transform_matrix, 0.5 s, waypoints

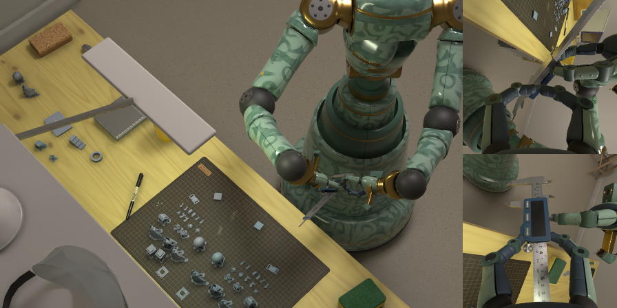R 462 -145 147, -12 56 -82, 24 82 52, 24, tips 0 -21 95, 0 15 96. L 449 -118 138, -26 -81 -53, -17 -50 85, 3, tips 0 5 83, 0 -9 84. Camera 1278 -300 1629, -52 -5 -85, -3 100 -4
right matrix: -0.963 0.240 -0.121 0.462 0.134 0.818 0.559 -0.145 0.233 0.523 -0.820 0.147; gripper: 0.024; thumb: 0.000 -0.021 0.095; index: 0.000 0.015 0.096
left matrix: 0.951 -0.169 -0.258 0.449 -0.308 -0.502 -0.808 -0.118 0.007 0.848 -0.530 0.138; gripper: 0.003; thumb: 0.000 0.005 0.083; index: 0.000 -0.009 0.084

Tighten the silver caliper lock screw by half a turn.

right matrix: -0.963 0.240 -0.121 0.462 0.133 0.815 0.563 -0.142 0.234 0.527 -0.817 0.147; gripper: 0.010; thumb: 0.000 0.011 0.077; index: 0.000 -0.022 0.069
left matrix: 0.392 -0.882 -0.262 0.448 -0.593 -0.024 -0.805 -0.122 0.703 0.471 -0.532 0.138; gripper: 0.000; thumb: 0.000 -0.008 0.071; index: 0.000 0.015 0.063
